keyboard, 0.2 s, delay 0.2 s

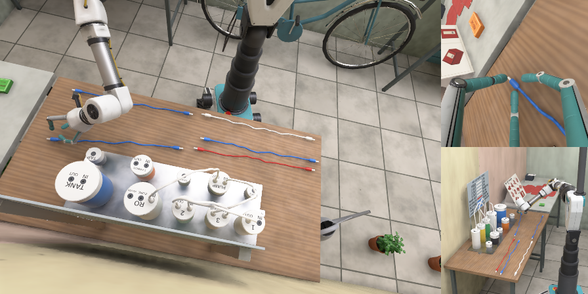R -499 858 389, -75 66 2, 66 75 -1, 29, tips 0 -21 200, 18 10 200, -18 10 200. Base. Camera 909, 12 92 38, 99 -13 0

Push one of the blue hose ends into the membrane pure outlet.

> x1
